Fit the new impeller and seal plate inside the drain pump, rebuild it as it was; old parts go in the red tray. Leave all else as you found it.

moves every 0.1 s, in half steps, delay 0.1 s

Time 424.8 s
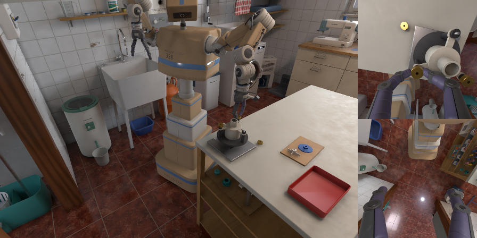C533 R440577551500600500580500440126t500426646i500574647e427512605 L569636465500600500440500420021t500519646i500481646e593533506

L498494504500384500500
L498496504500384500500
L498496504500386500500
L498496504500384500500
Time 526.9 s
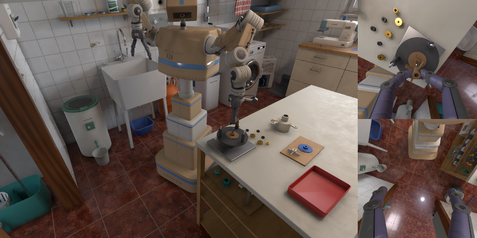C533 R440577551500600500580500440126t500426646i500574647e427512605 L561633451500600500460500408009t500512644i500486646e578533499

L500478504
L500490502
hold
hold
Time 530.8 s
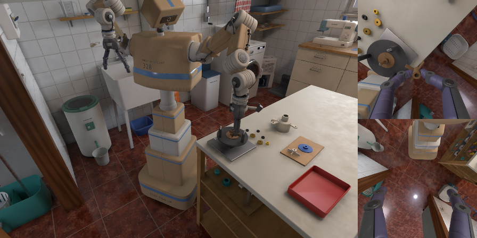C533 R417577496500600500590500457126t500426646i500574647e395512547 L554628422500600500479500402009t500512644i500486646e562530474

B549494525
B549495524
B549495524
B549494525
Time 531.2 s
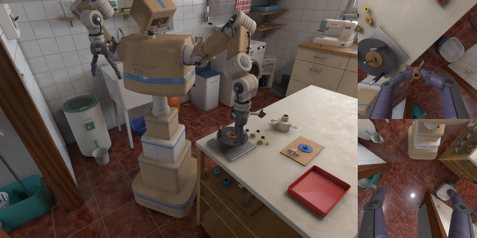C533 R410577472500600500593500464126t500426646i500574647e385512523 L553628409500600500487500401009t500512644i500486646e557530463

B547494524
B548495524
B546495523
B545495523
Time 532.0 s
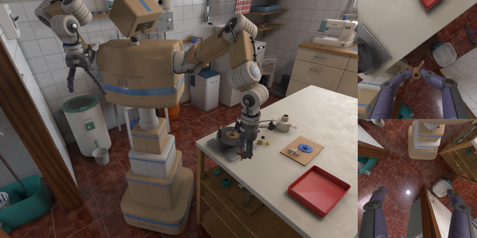C533 R404577432500600500597500476126t500426646i500574647e372512477 L554628389500600500500500400009t500512644i500486646e551530441

B534496517
B531496516
B528496515
B524497512
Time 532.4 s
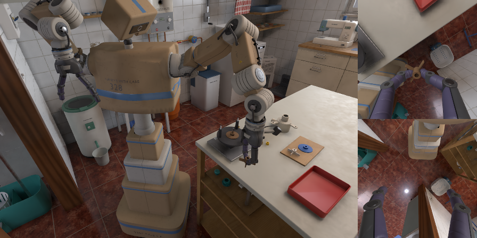C533 R403577415500600500598500482126t500426646i500574647e368512460 L555628380500600500505500400009t500512644i500486646e549530433

Li500555443 B521498510
B518498509
B514498508
B511498506
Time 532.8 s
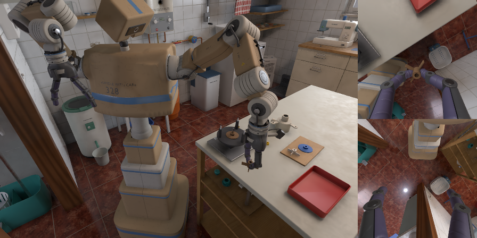C533 R403577406500600500599500485126t500426646i500574647e367512448 L556628375500600500508500400009t500512644i500486646e549530428

B507499503
hold
B503500502
B506501506
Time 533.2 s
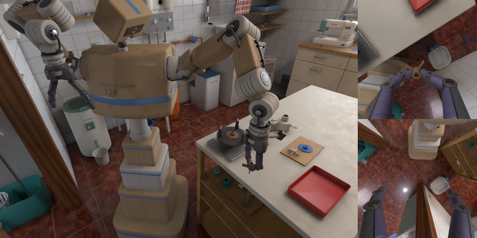C533 R403577403500600500599500486126t500426646i500574647e366512444 L556628374500600500509500400009t500512644i500486646e548530426

B512502511
B517502516
B523503521
B528504526
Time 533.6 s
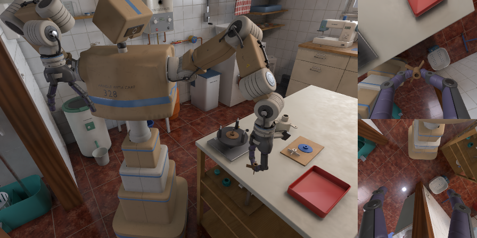C533 R406577398500600500599500489126t500426646i500574647e368512437 L560628373500600500512500401009t500512644i500486646e550531424

B533504530
B536505533
B540506537
B543506540
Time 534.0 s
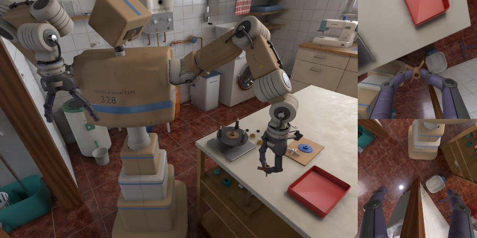C533 R414577379500600500600500499126t500426646i500574647e372512418 L570628370500600500522500402009t500512644i500486646e555531420

B544506540
B545507541
B545507542
B545506542
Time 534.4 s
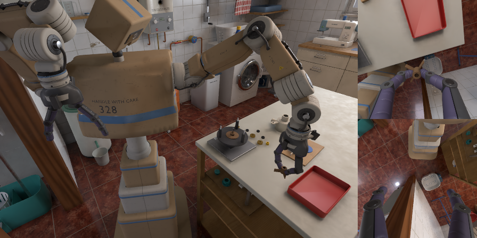C533 R428577358500600500599500511126t500426646i500574647e381512392 L584628368500600500534500406009t500512644i500486646e562530416

B544506540
B543506539
B538506535
B535505532
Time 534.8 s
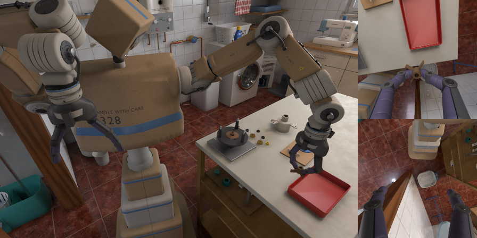C533 R443577339500600500597500523126t500426646i500574647e393512367 L597628368500600500545500411009t500512644i500486646e570530413

Lt500461473i500555442 B530504528
B526503524
B522503520
B515502514
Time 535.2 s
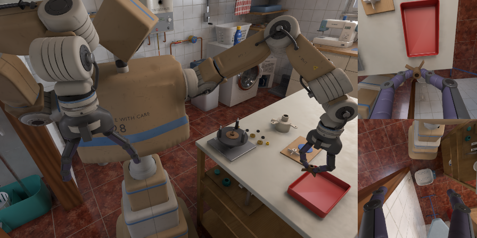C533 R455577328500600500595500531126t500426646i500574647e403512350 L606628369500600500552500415009t500513644i500487646e575530412

B509501508
hold
hold
hold
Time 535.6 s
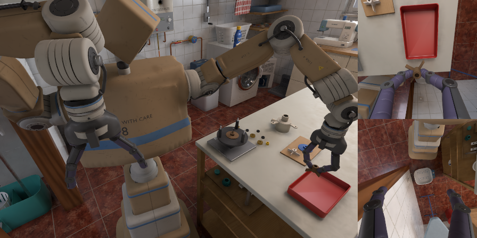C533 R458577324500600500595500533126t500426646i500574647e406512344 L608628369500600500554500416009t500513644i500487645e577530411

hold
hold
hold
hold
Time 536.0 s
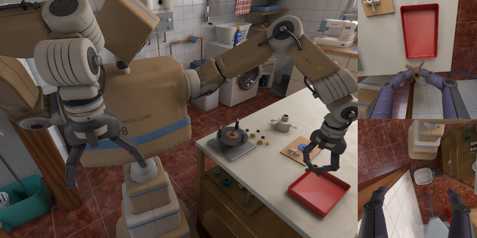C533 R458577325500600500595500533126t500426646i500574647e407512345 L608628369500600500554500416009t500513644i500487645e577530411

hold
R496502502
R496510502e506512502 Le498508496
R496518502e506522502 L498494502e494512498
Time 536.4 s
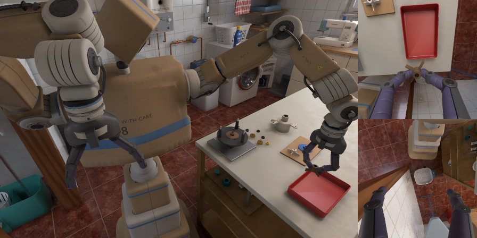C533 R458577325500600500595500533126t500426646i500574647e407512344 L608628369500600500554500416009t500513644i500487645e577530411

R496526502e506530502 Le490516498
R496530502e506534502 L496494500e490518498
R496532502e506536500 Le490522496
R496532502e506536500 Le490522496
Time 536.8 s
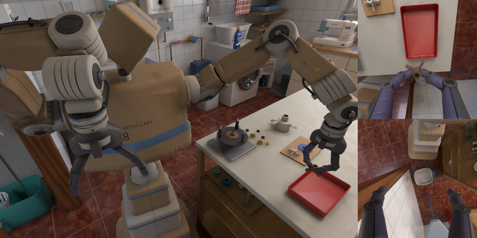C533 R458584325500600500595500533126t500426646i500574647e406517344 L608628369500600500554500416009t500513644i500487645e575533412

R498528502e506530500 L498498502e490518496
R496520502e506522500 Le494514494
R496510502e504514500
hold
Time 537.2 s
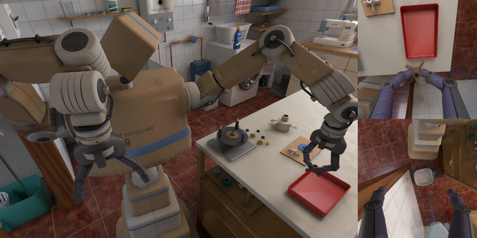C533 R458589325500600500595500533126t500426646i500574647e406523344 L608628369500600500554500416009t500513644i500487645e573536412

hold
hold
hold
L512510498
L528526494e522536478
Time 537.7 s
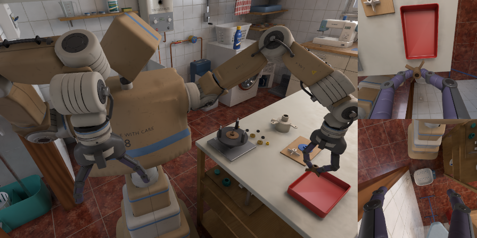C533 R458589325500600500595500533126t500426646i500574647e406524344 L608628368500600500554500416009t500513644i500487645e573537412

L540552491
L542574489
L532592493
L516594498
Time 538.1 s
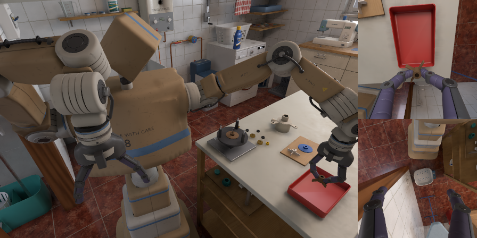C533 R458589325500600500595500533126t500426646i500574647e407524344 L616639366500600501554501416009t500513644i500487645e578546406

L504574500
L498552500
L496524500
L498506502
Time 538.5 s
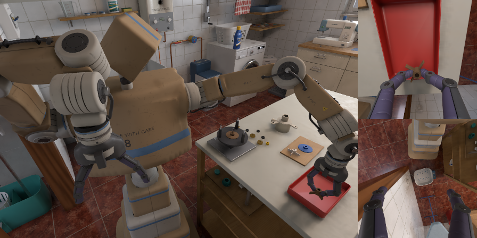C533 R458589325500600500595500533126t500426646i500574647e406524344 L619657366500600501554501416009t500513644i500487645e582556403

hold
hold
L498500516
L498508528500498500500
L498520524
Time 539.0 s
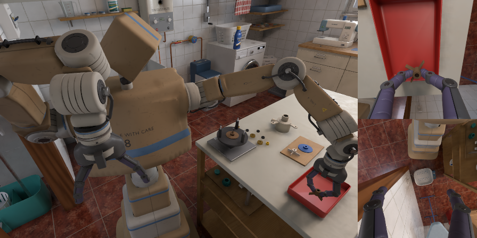C533 R458589324500600500595500533126t500426646i500574647e406524344 L619657367500600500554500416009t500513644i500487645e583557404

L496532512500498500500
L496536504500498500500
L498532500
L498522502
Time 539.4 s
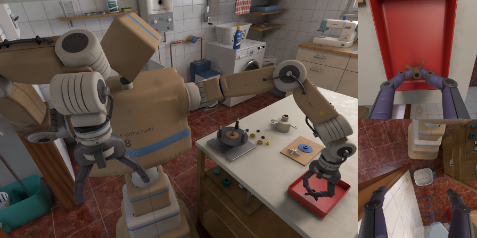C533 R458589325500600500595500533126t500426646i500574647e406524344 L619664370500600500555500416009t500513644i500487645e584561405

R496498504 L496514502
L496504502
hold
hold
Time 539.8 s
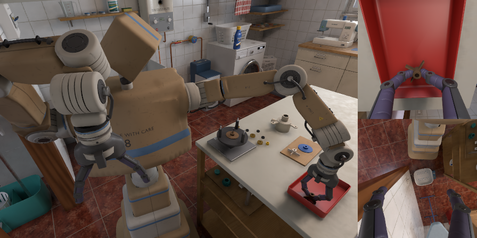C533 R458589325500600500595500533126t500426646i500574647e406524344 L619668370500600500555500417009t500513644i500487645e585563404

Lt500478489i500536477
L498498502t500501500i500501500
Lt500502500i500498500
L496496502t500503500i500496500
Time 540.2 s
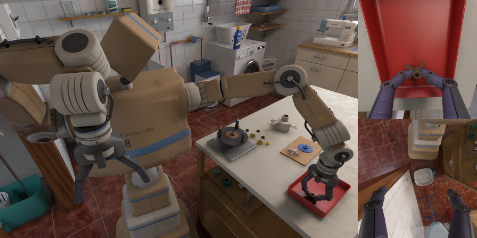C533 R458589325500600500595500533126t500426646i500574647e406524344 L619668370500600500555500417011t500514645i500486646e585563404

L496480502t500505500i500494500
L498460502t500507500i500493500
L498436500t500505501
L498424500i500498501
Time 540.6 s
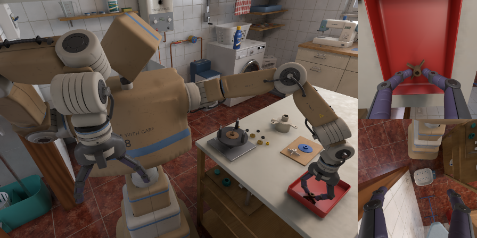C533 R458589325500600500595500533126t500426646i500574647e406524344 L619664370500600500555500417023t500520645i500480646e585561405

L496432500
L496450502
L498474502
L498490502
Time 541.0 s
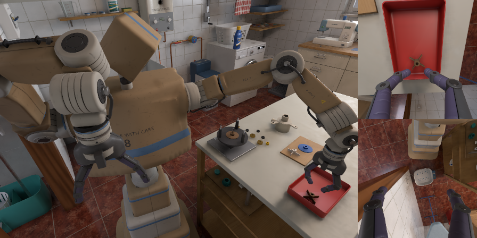C533 R458589325500600500595500533126t500426646i500574647e406524344 L619651370500600500555500417028t500523646i500478647e582553407

hold
hold
hold
B494494499
B485484498
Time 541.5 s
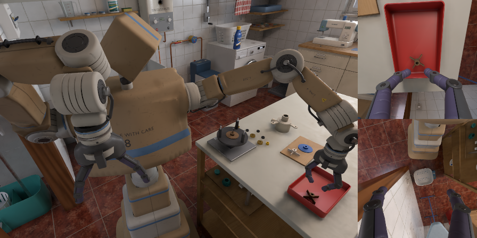C533 R458589325500600500595500533126t500426646i500574647e406524344 L619651370500600500555500417028t500523646i500478647e582552407

B474474497
B466466497
B460460496
B459459495
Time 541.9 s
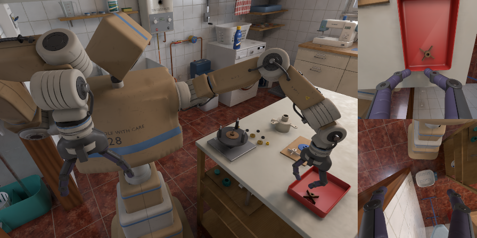C533 R448589329500600500595500532126t500426646i500574647e392524350 L609651373500600500555500416028t500523646i500478647e569552413

B460460495
B465465496
B472472497
B482482498
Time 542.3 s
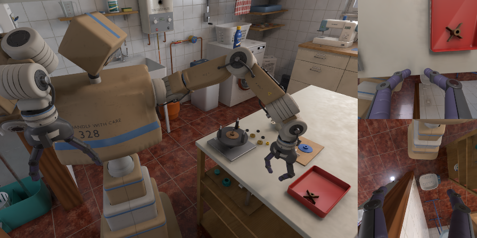C533 R422589341500600500595500531126t500426646i500574647e371524362 L584650383500600500553500415028t500523646i500478647e548553421

hold
hold
hold
hold
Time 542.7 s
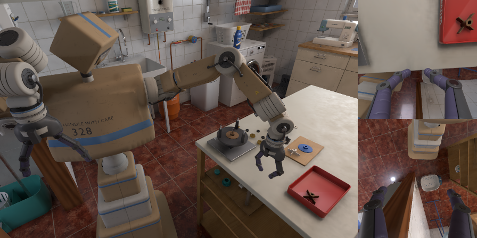C533 R417590344500600500595500530126t500426646i500574647e366524365 L578651385500600500553500415028t500523646i500478647e542553423

hold
hold
hold
hold
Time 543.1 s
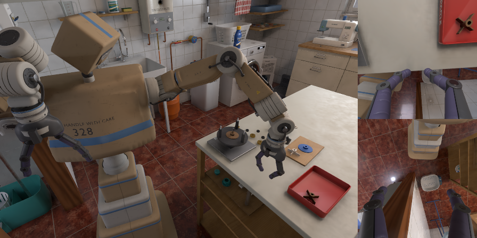C533 R416589344500600500595500530126t500426646i500574647e365524365 L578650385500600500553500415028t500523646i500478647e542552424

Lt500501500i500499500
Lt500509503i500491502
Lt500526505i500474504
Lt500539503i500458502
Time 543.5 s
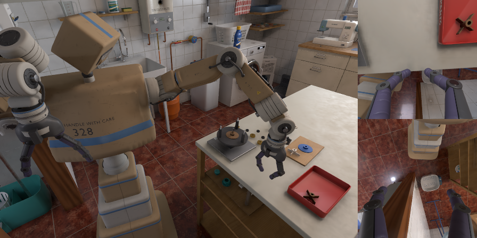C533 R417589344500600500595500530126t500426646i500574647e365524365 L578651385500600500553500415032t500525647i500476647e542553423

R496498502 Lt500541497i500457498
Li500471495
Lt500513496
hold
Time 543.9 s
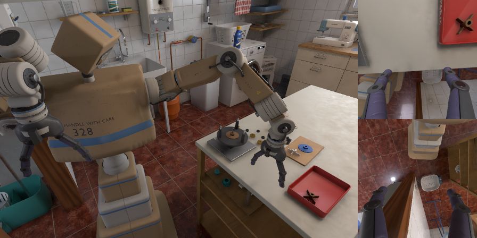C533 R417589344500600500595500530126t500426646i500574647e365524365 L578651385500600500553500415116t500567649i500434650e542553423

hold
L496494502i500501500
L494480508500498500500t500488500i500512500
L493466514500494500500i500512500
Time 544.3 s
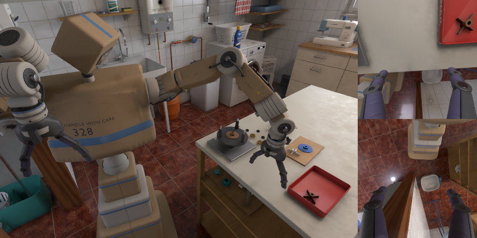C533 R417589344500600500595500530126t500426646i500574647e365524365 L578651385500600500553500415126t500574646i500427647e542552423

L491458522500492500500t500489499i500511499
L487460531500492500500t500493499i500511499
L485464537500492500500t500495500i500512500
L486468539500490500500t500495500i500513500
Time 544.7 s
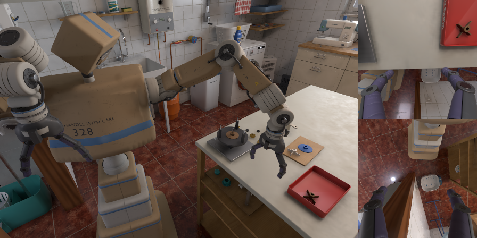C533 R417589344500600500595500530126t500426646i500574647e365524365 L577644390500600500557500418101t500560646i500442646e541547429

L486472541500490500500t500494500i500513497
L484474545502490500500t500493500i500512492
L484476545502488500500t500492500i500514485
L484476543500488500500t500492499i500512487
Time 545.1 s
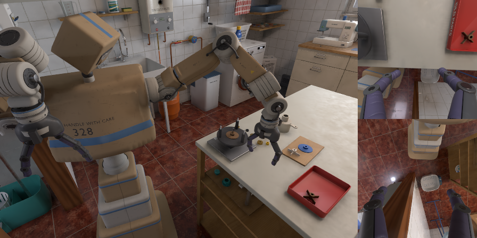C533 R417589344500600500595500530126t500426646i500574647e365524365 L574638398500600500563500422077t500553646i500459643e541543439

L484478545500488500500t500491496i500511492
L482478547500488500500t500491492i500503497
L482480545502488500500t500491489i500504499
L484480545502488500500t500488488i500502500
